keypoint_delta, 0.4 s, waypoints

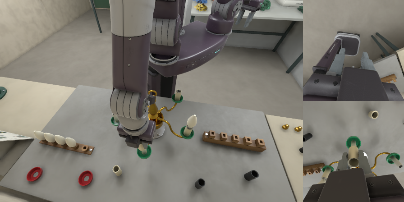R -47 440 195, 1 100 5, -97 0 26, 26. L 524 340 876, 0 100 0, 57 0 -82, 42. Base. Camera 670, -2 76 65, 100 3 0

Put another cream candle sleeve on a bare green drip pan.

R503514507475501507524500494 L500500499500500501500500501 B500500500
